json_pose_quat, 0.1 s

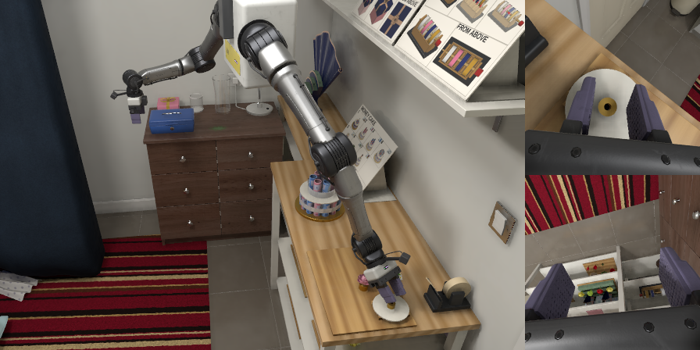R 432 -446 241, 0 0 -100, -24 -97 0, 94. L -222 706 79, -26 70 -66, 94 35 0, 37. Base. Camera 434 1455 1098, -25 -80 -54, -95 30 0
{"right": {"position": [0.432, -0.446, 0.241], "rotation": [0.001, -0.993, 0.121, -0.002], "gripper": 0.094}, "left": {"position": [-0.222, 0.706, 0.079], "rotation": [0.340, -0.518, -0.749, -0.236], "gripper": 0.037}, "base": [0.000, 0.000, 0.000]}

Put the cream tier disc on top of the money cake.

{"left": {"position": [-0.222, 0.706, 0.078], "rotation": [0.340, -0.519, -0.748, -0.235]}}
